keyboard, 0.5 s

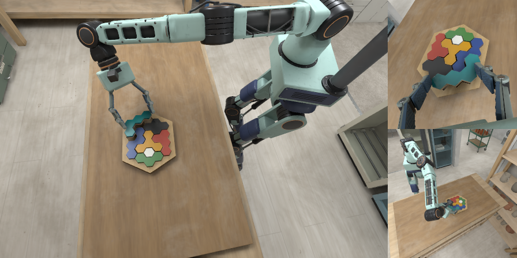R -126 636 366, 41 76 -51, -79 1 -61, 99. Base. Camera 719, 10 88 46, 99 -12 0

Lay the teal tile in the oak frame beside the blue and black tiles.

> d2 f10 s1 x9
